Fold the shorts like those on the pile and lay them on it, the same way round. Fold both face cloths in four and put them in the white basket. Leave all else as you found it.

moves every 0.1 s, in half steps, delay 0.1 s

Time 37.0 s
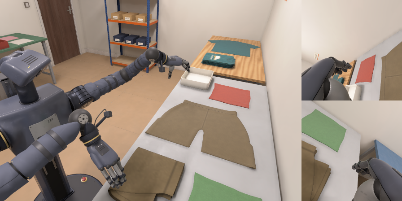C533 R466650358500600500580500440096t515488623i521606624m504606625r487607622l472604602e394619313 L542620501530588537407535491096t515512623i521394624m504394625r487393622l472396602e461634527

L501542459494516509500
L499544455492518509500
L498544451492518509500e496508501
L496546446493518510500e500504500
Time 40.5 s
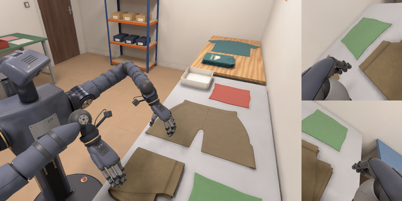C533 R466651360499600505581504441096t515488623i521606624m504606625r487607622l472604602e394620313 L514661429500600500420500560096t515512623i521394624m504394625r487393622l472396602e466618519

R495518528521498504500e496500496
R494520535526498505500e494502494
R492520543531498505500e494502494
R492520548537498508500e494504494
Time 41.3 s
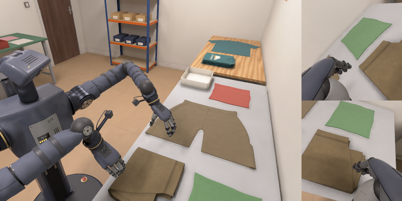C533 R462658383489583555577542453096t515488623i521606624m504606625r487607622l472604602e392620311 L514661429500600500420500560096t515512623i521394624m504394625r487393622l472396602e466618519

R487490568563514519500e490506490
R491478567565520522500e490506490
R497466561571526524500e490508490
R505456552574530527500e489508489
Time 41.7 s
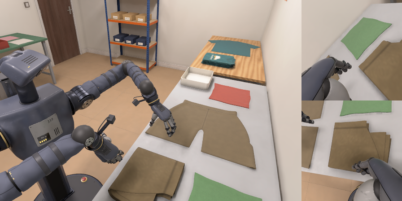C533 R460652399489545589563572471096t515488623i521606624m504606625r487607622l472604602e390621309 L514661429500600500420500560096t515512623i521394624m504394625r487393622l472396602e466618519

R518448539575536531500e489508489
R531442522577542536500e490510490
R544440504580546538500e486506489
R556440485581552543500e486506489
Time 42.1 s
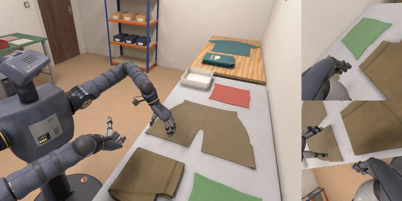C533 R468638405514489598537593505096t515488623i521606624m504606625r487607622l472604602e388623307 L514661429500600500420500560096t515512623i521394624m504394625r487393622l472396602e466618519

R564442465583558550500e487504490
R567448454586562561500e489500492
R561454448590562568500e490490496
R550462448593556571500
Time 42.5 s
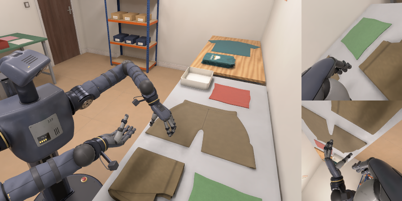C533 R484625395566454559510583554096t515488623i521606624m504606625r487607622l472604602e386622306 L514661429500600500420500560096t515512623i521394624m504394625r487393622l472396602e466618519

R536476454592550572500
R523488461589544569500
R512500467587542568500e497478503
R505512469587542565500e496474504
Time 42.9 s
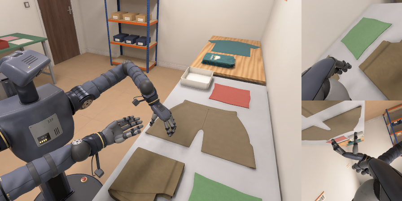C533 R491623384598479503504534594096t515488623i521606624m504606625r487607622l472604602e385618306 L514661429500600500420500560096t515512623i521394624m504394625r487393622l472396602e466618519

R495522470586542561500e496476504
R488532472584542559500e496480504
R481538473580544558500e496480504
R473542476576548554500e497480506
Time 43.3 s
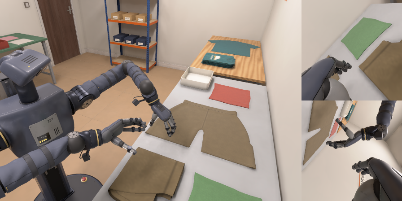C533 R489631376591532474533480592096t515488623i521606624m504606625r487607622l472604602e384613307 L514661429500600500420500560096t515512623i521394624m504394625r487393622l472396602e466618519

R466544481573550551500e496480504
R460546484569552547500e497476509
R456544482563552544500e496478507
R452542484556554540500e496482504
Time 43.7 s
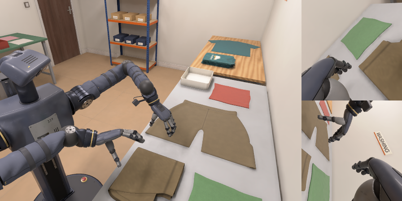C533 R479643372561575473574460554096t515488623i521606624m504606625r487607622l472604602e383609308 L514661429500600500420500560096t515512623i521394624m504394625r487393622l472396602e466618519

R449540484552554536500e496480507
R447538485544554532500e496480507
R446534487537552531500e497484506
R446532487532550528500e499484507
